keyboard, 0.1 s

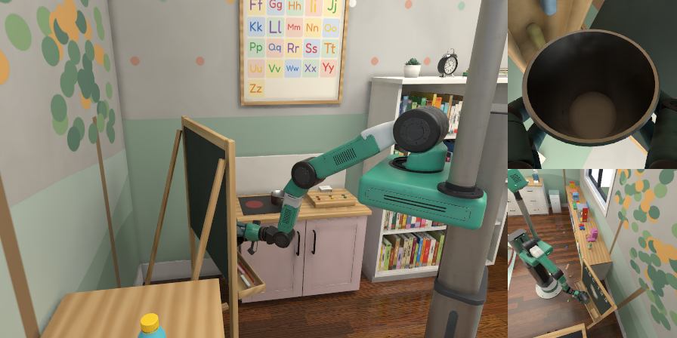R -104 682 1279, -89 13 43, -40 -66 -63, 77, tips 18 -47 146, 18 46 147, -18 47 147, -18 -47 147. Camera 1321, 0 30 95, 100 0 0

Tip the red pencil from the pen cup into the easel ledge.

> d1 r4 w1 k1 x15
